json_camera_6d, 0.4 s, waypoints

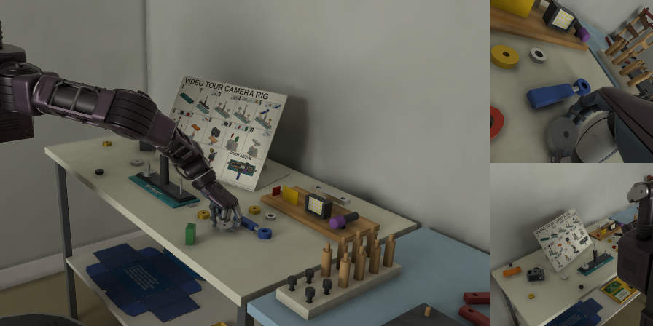R -51 157 1388, -3 94 34, 93 16 -34, 38, tips 12 13 105, 20 63 105, 5 63 105, -8 33 50, -17 33 45. Base. Camera 636, 3 -94 -34
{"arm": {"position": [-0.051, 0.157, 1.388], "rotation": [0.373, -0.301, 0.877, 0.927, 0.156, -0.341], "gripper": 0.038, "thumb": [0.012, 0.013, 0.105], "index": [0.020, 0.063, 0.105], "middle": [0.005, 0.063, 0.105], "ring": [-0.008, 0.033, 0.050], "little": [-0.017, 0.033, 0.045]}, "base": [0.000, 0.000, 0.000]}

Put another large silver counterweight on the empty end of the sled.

{"arm": {"position": [-0.061, 0.123, 1.392], "rotation": [0.308, -0.312, 0.899, 0.951, 0.135, -0.279], "gripper": 0.023, "thumb": [0.013, 0.027, 0.103], "index": [0.019, 0.055, 0.104], "middle": [0.005, 0.057, 0.104], "ring": [-0.008, 0.034, 0.048], "little": [-0.017, 0.034, 0.043]}, "base": [0.000, 0.000, 0.000]}
